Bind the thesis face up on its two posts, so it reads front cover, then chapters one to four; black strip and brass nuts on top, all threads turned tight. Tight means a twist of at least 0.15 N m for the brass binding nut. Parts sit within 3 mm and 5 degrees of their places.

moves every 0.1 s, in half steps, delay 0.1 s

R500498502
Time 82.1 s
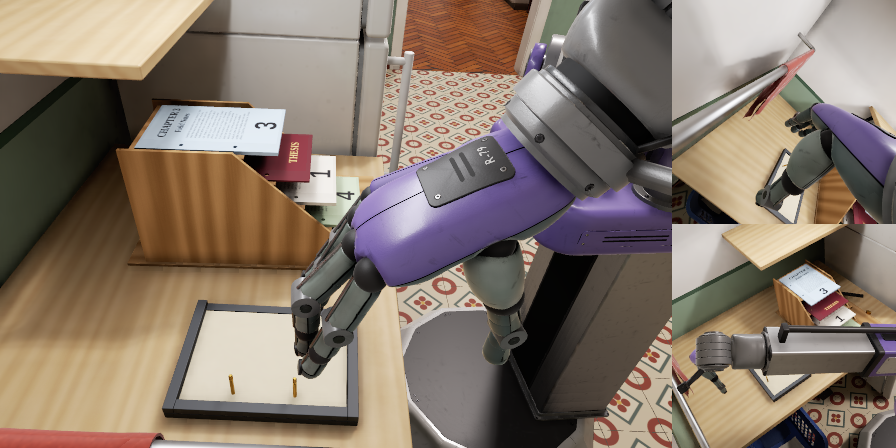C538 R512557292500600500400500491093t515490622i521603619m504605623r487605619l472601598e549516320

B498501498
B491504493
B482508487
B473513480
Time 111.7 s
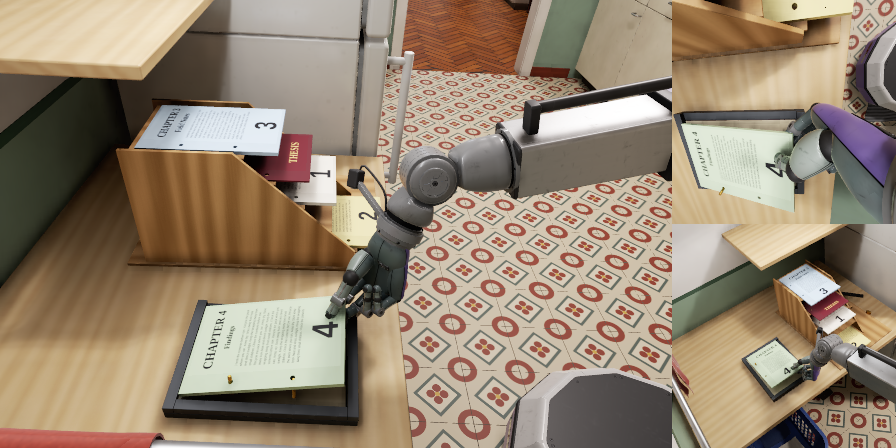C538 R504628361435544438526590535005t513539621i523563623m506554622r492528564l483531557e557577383

hold
hold
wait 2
R500500498t500509497i499496499m500497499r500500499
R500498498t500499500i500501500m500499500r500500501
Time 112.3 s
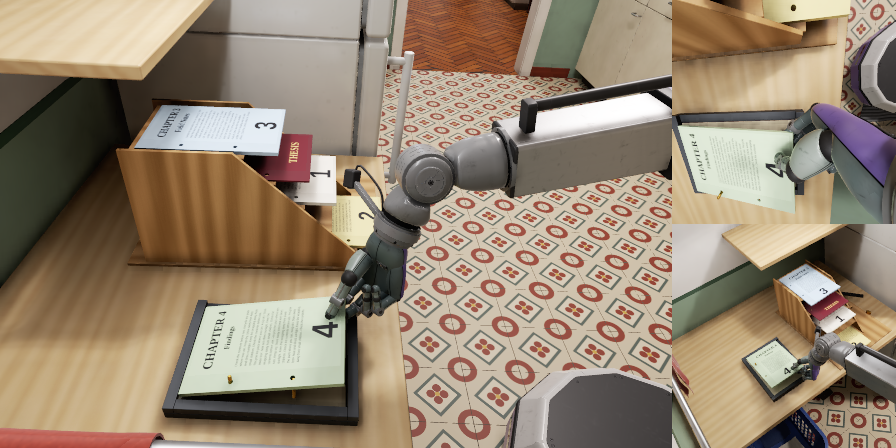C538 R504628361436545439528589536004t513539620i524563623m506555622r492528564l483531557e555576382

Rm500501500r499500500
R502500498r500500499
R512500498t499500500i500501500r500500499
R524498498i500499500
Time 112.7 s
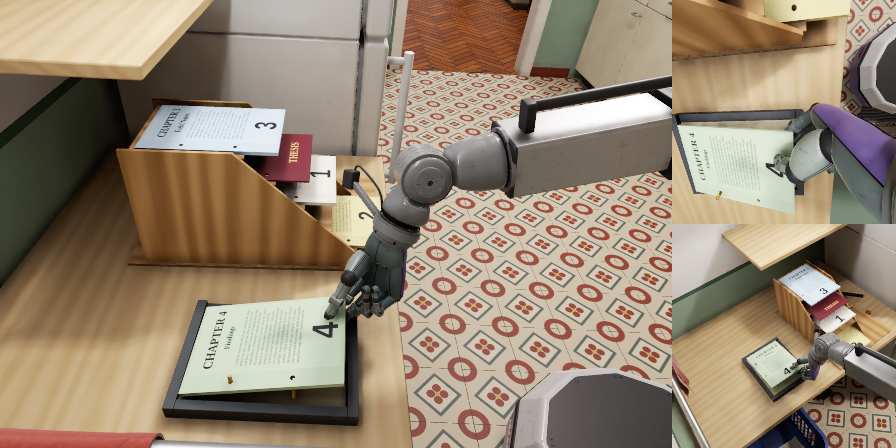C538 R504628361436546439529588537008t513537621i524565623m506556622r492528565l483530557e555575382

R534498500i500499500
R540496502t500500499i500500499m500501500
R540482502t500499499i500501500m500502500
R538464502
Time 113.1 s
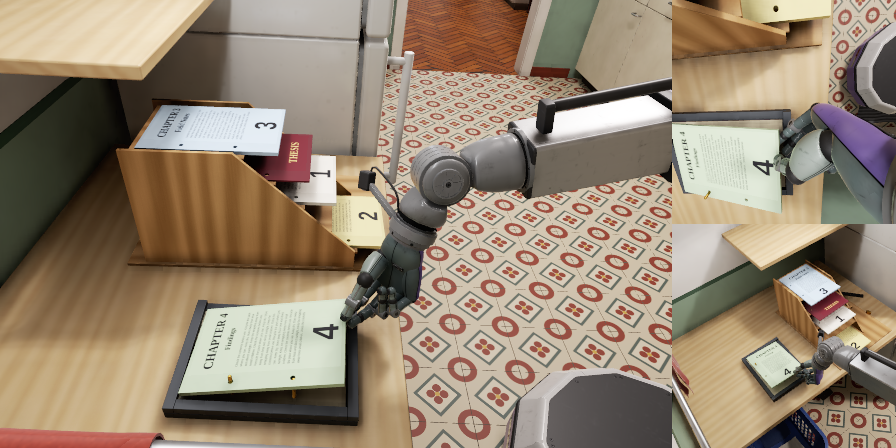C538 R510628361436547439529588537009t513537621i524565623m506556622r492528565l483530557e561575381

R530432506t501497500m500505500r500500503l500501504
R522410516498500500500t501497501i500499500m500505500l500500505
R502406542496500502500t502497502r499502508l500501509
R480418570494502502500i500498500m500503500r499501506l500500505
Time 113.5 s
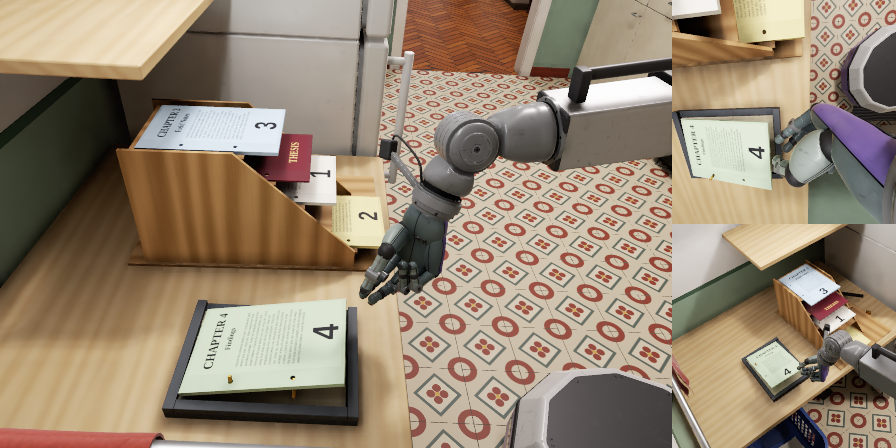C538 R516614363436546439529588537015t514534621i524566623m506562622r492528568l483531561e567565383

R460430590492502504500t501499501i500498500
R454438594490502504500m500501501r500501503l500501502
R452444596490502504500r500501503l500501502
R454442596492504504500r500501503l500501502
